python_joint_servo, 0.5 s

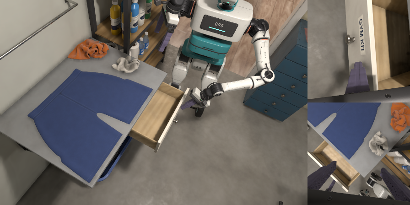R joints 143 38 -113 85 -63 109 -75, 451 -284 510, 9 -19 -98, -91 -42 0, 128. L joints 68 21 -85 81 -98 54 -127, 519 -45 106, 11 -51 -85, -8 -86 51, 0. Torso joints 335. Base. Camera 1285 -148 1201, -55 -6 -83, -29 95 12
right.servo_j([2.496, 0.670, -1.980, 1.478, -1.105, 1.904, -1.315])
right.gripper.move(0.128)
left.servo_j([1.194, 0.375, -1.481, 1.421, -1.712, 0.948, -2.218])
left.gripper.move(0.000)
torso.move(0.335)
base.move(0.000, 0.000, 0.000)

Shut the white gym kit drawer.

right.servo_j([2.497, 0.672, -1.980, 1.480, -1.105, 1.904, -1.315])
left.servo_j([1.179, 0.277, -1.489, 1.390, -1.757, 0.902, -2.153])
